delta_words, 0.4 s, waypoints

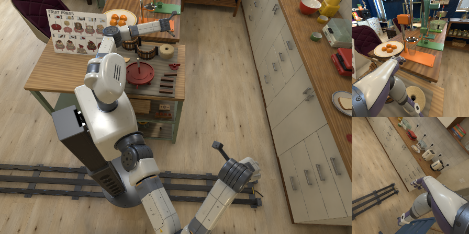R 289 737 211, 0 100 0, 87 0 48, 96, tips 15 -12 123, 21 106 124, 4 106 125, -13 107 122, -28 104 102. L 7 936 1288, 40 83 38, 67 2 -74, 96, tips 15 36 108, 21 -129 108, 4 -129 109, -13 -130 105, -30 -124 84. Base. Camera 2023, 7 86 51, 100 -8 0

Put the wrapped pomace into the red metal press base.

R right 0 L right 5 down 32 near 2 cw 37t500500499r500499499l500500499 B500500500
